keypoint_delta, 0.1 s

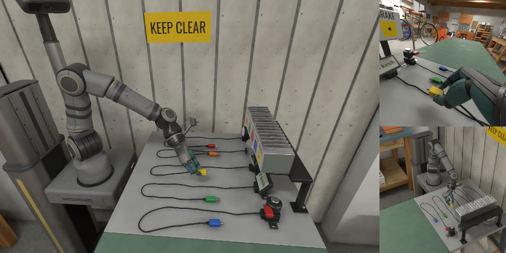R 22 476 521, 59 81 -3, -6 0 -100, 5, tips 13 27 104, 13 52 105, 5 37 57. Base. Camera 536, -1 50 87, 100 2 0

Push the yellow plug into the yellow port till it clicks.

R525438483499501492499501502t501513496i502488496m500500498 B500500500
